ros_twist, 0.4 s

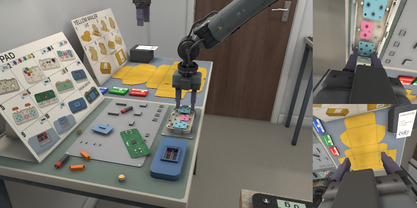R 370 -268 257, 0 0 -100, 0 -100 0, 94. L 109 105 34, 0 0 -100, 100 -1 0, 42. Base. Camera 9 964 470, 21 -87 -45, -97 -24 0

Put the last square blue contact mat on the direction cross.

right_twist: {linear: {x: 0.000, y: 0.000, z: 0.000}, angular: {x: 0.00, y: 0.00, z: 0.00}}
right_gripper: {position: 0.094}
left_twist: {linear: {x: -0.001, y: 0.000, z: -0.005}, angular: {x: 0.00, y: 0.00, z: 0.00}}
left_gripper: {position: 0.057}
cmd_vel: {linear: {x: 0.000, y: 0.000}, angular: {z: 0.000}}
